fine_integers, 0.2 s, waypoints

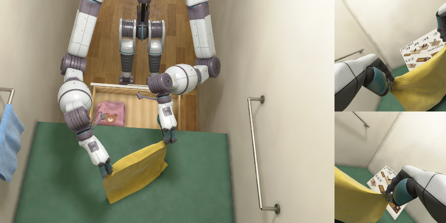R 865 -177 1087, 40 19 -90, 81 39 44, 0, tips 22 49 154, 32 66 155, 6 63 153. L 726 87 1087, 42 12 -90, -86 -25 -44, 0, tips 23 -51 151, 30 -70 153, 6 -64 154. Base. Camera 1246 -87 2385, -45 13 -88, 6 99 11
86509,-17668,108706,15061,24126,5580,0,2222,4863,15377,3191,6566,15537,599,6262,15345,72551,8746,108744,-22062,16557,-3867,0,2323,-5085,15150,3030,-6975,15313,612,-6447,15353,0,0,0

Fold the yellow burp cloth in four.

84665,-18658,107441,15084,24212,5538,0,2431,7648,14258,2894,4666,14721,655,5615,15007,70791,7886,107442,-21968,16810,-3824,0,2417,-7117,14285,2953,-5713,14829,684,-5808,15051,4,5,0
